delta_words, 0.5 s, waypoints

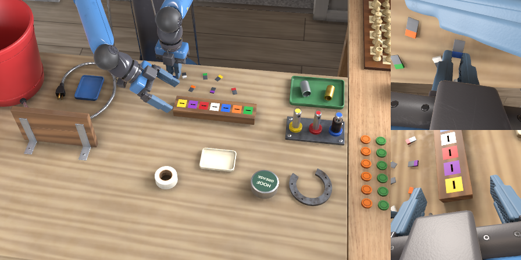R -142 1267 1134, 77 62 -14, -18 0 -98, 94. L -137 1307 1265, 0 100 1, -96 -1 28, 13. Camera 1338, -4 79 62, 100 5 0

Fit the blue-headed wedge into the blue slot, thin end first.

R right 12 down 45 away 5 tipaway 0 close 44 L right 88 up 11 near 48 tipaway 8 ccw 3 tipright 2 close 3
